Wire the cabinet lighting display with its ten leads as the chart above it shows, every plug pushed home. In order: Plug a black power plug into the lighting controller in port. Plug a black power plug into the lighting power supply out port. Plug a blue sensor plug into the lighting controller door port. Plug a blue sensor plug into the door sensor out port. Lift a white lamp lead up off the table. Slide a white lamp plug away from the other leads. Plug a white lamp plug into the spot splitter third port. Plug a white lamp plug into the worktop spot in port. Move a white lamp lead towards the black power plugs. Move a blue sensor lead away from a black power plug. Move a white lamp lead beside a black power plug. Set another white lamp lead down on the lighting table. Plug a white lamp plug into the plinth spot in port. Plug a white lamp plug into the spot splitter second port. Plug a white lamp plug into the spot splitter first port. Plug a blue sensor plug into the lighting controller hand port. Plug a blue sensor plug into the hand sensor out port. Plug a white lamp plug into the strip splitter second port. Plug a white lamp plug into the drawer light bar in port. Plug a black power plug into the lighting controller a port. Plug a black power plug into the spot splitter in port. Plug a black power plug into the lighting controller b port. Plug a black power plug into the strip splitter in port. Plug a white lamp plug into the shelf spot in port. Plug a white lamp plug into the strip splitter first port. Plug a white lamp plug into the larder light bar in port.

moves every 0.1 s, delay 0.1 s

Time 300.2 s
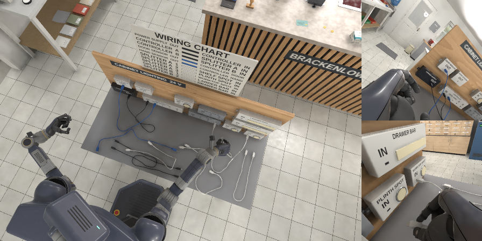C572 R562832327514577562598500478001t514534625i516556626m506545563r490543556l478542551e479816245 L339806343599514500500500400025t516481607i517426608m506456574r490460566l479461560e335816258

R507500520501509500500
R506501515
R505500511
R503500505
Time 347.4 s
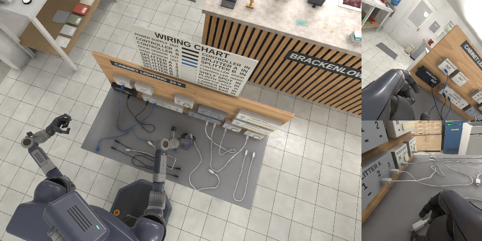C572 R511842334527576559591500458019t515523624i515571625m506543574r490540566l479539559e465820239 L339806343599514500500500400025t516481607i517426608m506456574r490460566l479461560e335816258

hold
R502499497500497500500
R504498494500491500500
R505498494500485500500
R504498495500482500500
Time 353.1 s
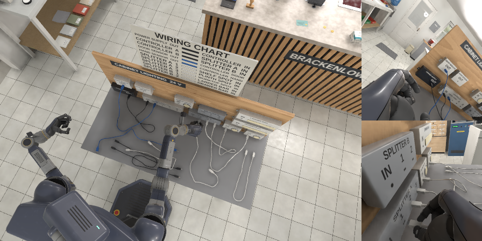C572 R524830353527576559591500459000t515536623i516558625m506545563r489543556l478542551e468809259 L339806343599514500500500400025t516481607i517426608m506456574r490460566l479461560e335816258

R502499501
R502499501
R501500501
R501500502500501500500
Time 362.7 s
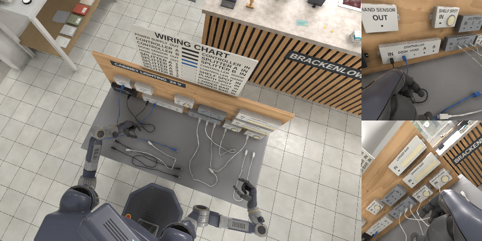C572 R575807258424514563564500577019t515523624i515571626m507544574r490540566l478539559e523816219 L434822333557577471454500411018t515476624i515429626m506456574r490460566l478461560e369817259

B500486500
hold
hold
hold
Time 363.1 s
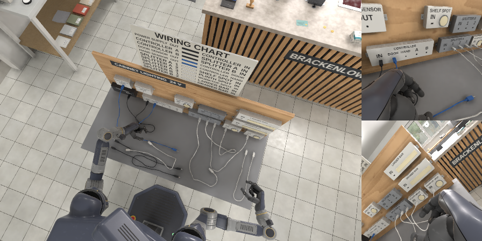C572 R581807256424514563564500577019t515523624i515571626m507544574r490540566l478539559e530817216 L440822331557577470454500411018t515476624i515429626m506456574r490460566l478461560e376817257

hold
hold
hold
hold
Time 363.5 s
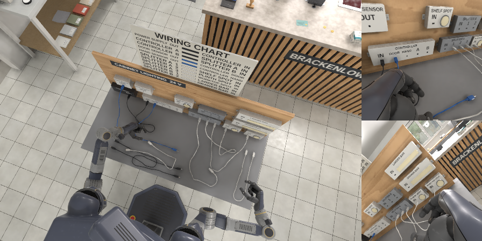C572 R582807256424514563564500577019t515523624i515571626m507544574r490540566l478539559e530816216 L440822331557577470454500411018t515476624i515429626m506456574r490460566l478461560e376817257

hold
L509503495
L522506490
L533509485
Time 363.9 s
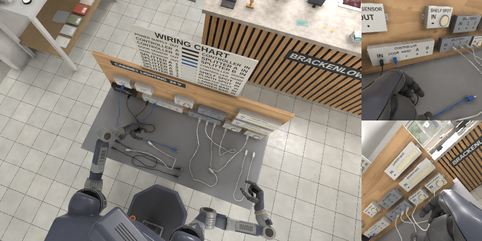C572 R581806256424514563564500577019t515523624i515571626m507544574r490540566l478539559e530816216 L443823330557576470454500411018t515476624i515429626m506456574r490460566l478461560e378818256

L540510483
L543512482
L543513481
L543513481e511504495
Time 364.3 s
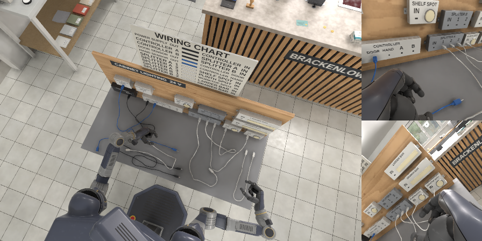C572 R582807256424514563564500577019t515523624i515571626m507544574r490540566l478539559e530816216 L461828323557577470454500411019t515476624i515429626m506456574r490460566l478461560e385821252

L542514481e509502498
L537517483e509502497
L531520486e508502496
L518521491e506502495
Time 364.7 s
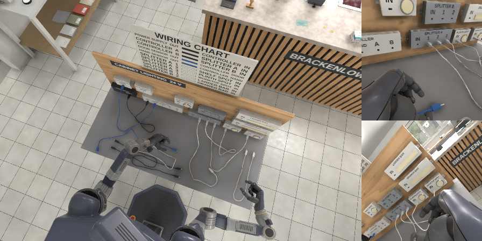C572 R582807256424514563564500577019t515523624i515571626m507544574r490540566l478539559e530816216 L479835315557577470454500411019t515476624i515429626m506456574r490460566l478461560e389822251

L506519496
L500512499
hold
hold
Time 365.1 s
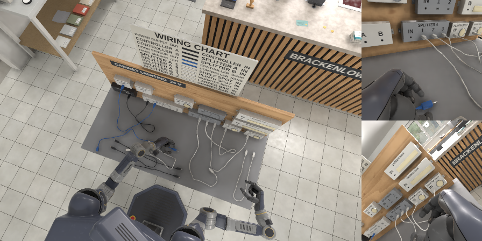C572 R582807256424514563564500577019t515523624i515571626m507544574r490540566l478539559e530816216 L482842314557577470454500411019t515476624i515429626m506456574r490460566l478461560e390822249

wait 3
L498499500
hold
L498499500
hold
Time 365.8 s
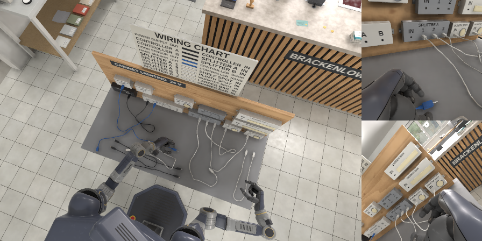C572 R582807256424514563564500577019t515523624i515571626m507544574r490540566l478539559e530816216 L482842314557577470454500411019t515476624i515429626m506456574r490460566l478461560e390822249

hold
L503503501500498500500
L507506502500496500500i500502500
L505509501500496500500t500495500i501507499m500500499r500500499l501500499
L501511500t500498501i500504500m499500500l501500500
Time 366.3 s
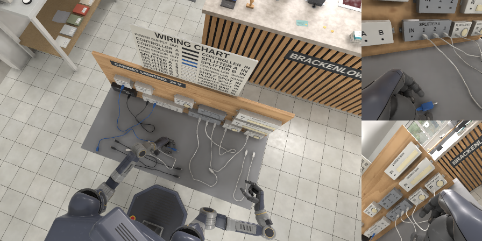C572 R582807256424514563564500577019t515523624i515571626m507544574r490540566l478539559e530816216 L484844315558577472457500410018t515476624i515430626m506456574r490460566l478461560e391823249

L499510499t500496500i500505499m499500500
L499508499t500489497i501512497m500500498r500499498l500500498
Lt500499500i499500500m501500501r500500501l500500501
Lr500500501l500500501
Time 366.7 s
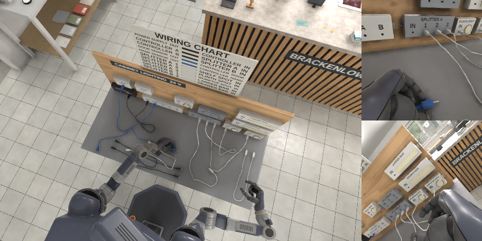C572 R582807256424514563564500577019t515523624i515571626m507544574r490540566l478539559e530816216 L485848315558577473458500409005t516469623i516440624m506457573r490460565l479461559e391823247

L499500500t499502502i499498502l500500501
Lt499498501i500503501
Lt499496500
Lt499494500i501507500
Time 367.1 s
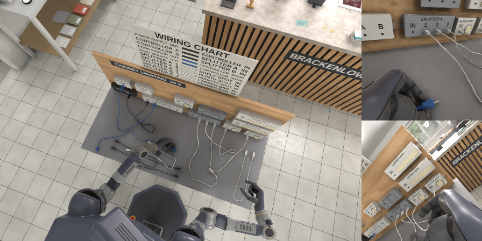C572 R581807256424514563564500577019t515523624i515571626m507544574r490540566l478539559e530816216 L484848315558577473458500409008t516470625i515438626m507457575r490460566l479461560e391823248

Lt499494500i501507500
Lt499495500i501508500
Lt499495498i501507498m499500499
Lt500486495i502515494m500500497r500500497l500500498
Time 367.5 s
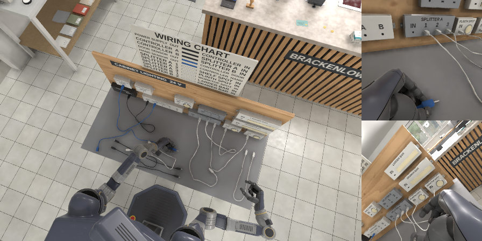C572 R581807256424514563564500577019t515523624i515571626m507544574r490540566l478539559e530816216 L484848315558577473458500409002t516466625i516442627m507457575r490460566l479461560e391823248

Lt501477491i504523489l501500497
Lt502474489i505524488m500500497r500500497
Lt502473489i505524489m500500497r500500497l501499497
Lt502474490m500500497r500500497
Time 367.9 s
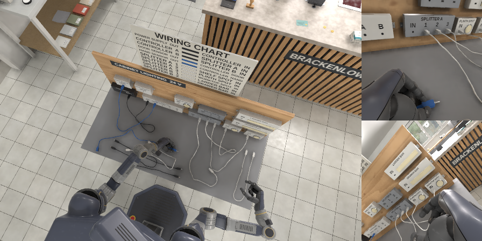C572 R581807256424514563564500577019t515523624i515571626m507544574r490540566l478539559e530816216 L484848315558577473458500409000t516466624i516444626m506457571r490460563l479461557e391823248

Lm500500497r500500497l500500498
Lm500500497r500500497l500500498
hold
L499499499t502471487i505528486m500500497r500499497l500499498
L499492499500499500500t503468485i506531484m500500497l500499498
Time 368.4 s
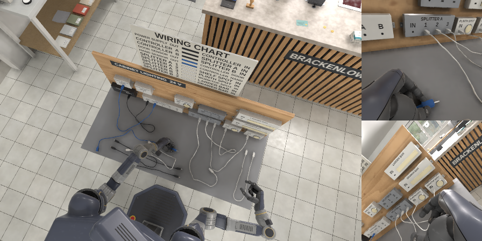C572 R582807256424514563564500577019t515523624i515571626m507544574r490540566l478539559e530816216 L484848315558577473458500409000t516465624i516444626m506456567r491460559l479460553e391823248

L499483499500497500500t503471487i506529486
L498476498500491500500t502479492i503521491m500500497r499499498l500499498
L497473498500485499500t502485495i503516494m500499498
L494475503500482499500t502483494i503518492r499499499
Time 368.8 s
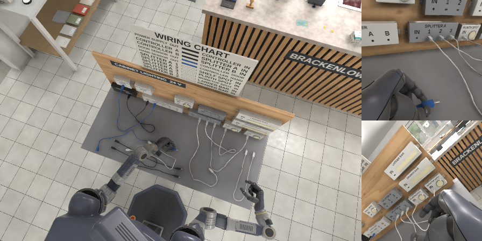C572 R581807256424514563564500577019t515523624i515571626m507544574r490540566l478539559e530816216 L484839315562576481471500404000t515465624i519443626m507456563r490459556l478459551e393823244

L490479509500481500500t503480493i501522491r500498500
L485483514500481500500t504477491i501525489r500498500
L483486517500482500500t504484495i500517494
L482489518501482500500i503516494
